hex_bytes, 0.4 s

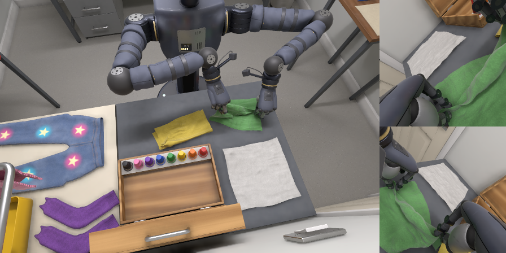R 120 770 447, 0 100 0, 47 0 -88, 0, tips 10 48 121, 23 47 125, 6 64 123, -10 43 56, -22 42 51. L 297 838 450, 0 100 0, 6 0 100, 0, tips 15 -33 124, 23 -46 124, 6 -51 124, -10 -43 56, -22 -42 51. Base. Camera 863, -1 91 42, 100 1 0

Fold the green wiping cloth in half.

8267D774A84A7FD83BFFF8008008008008008008008008008008008008008008007B38426997EF8067F8FFF800800800800800800800800800800800800800800800800800800
